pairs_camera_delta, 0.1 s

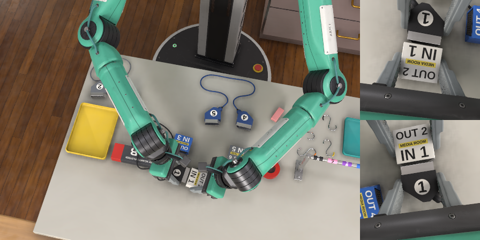R -6 157 1415, 37 49 79, -32 86 -39, 50. L 53 179 1416, -56 17 81, 32 -86 40, 54. Camera 1374, 0 -43 -90

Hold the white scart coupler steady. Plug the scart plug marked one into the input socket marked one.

R: position x=+3 y=+1 z=-1 rotation rx=+0.7 ry=-1.3 rz=+0.6 grip=-10 | L: position x=+0 y=+0 z=+0 rotation rx=+0.1 ry=+0.0 rz=+0.0 grip=-10
